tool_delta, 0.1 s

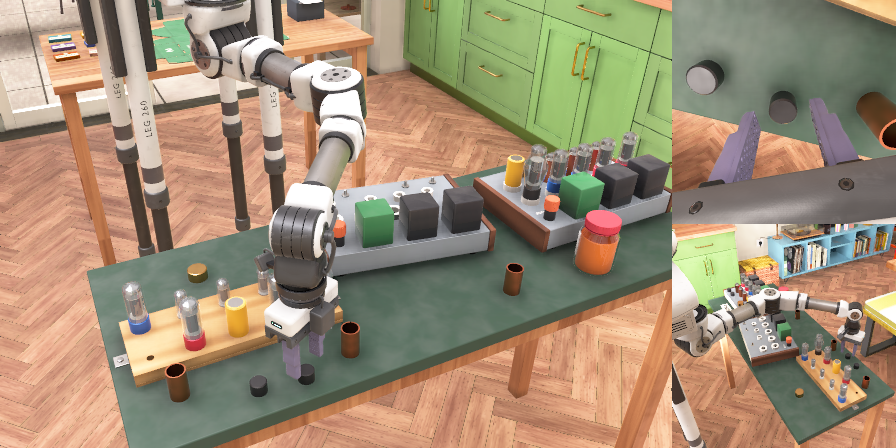R -54 689 703, 0 100 1, 57 0 82, 44. Base. Camera 729, -1 54 84, 100 1 0

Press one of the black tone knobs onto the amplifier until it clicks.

R497498516500500500500 B500500500
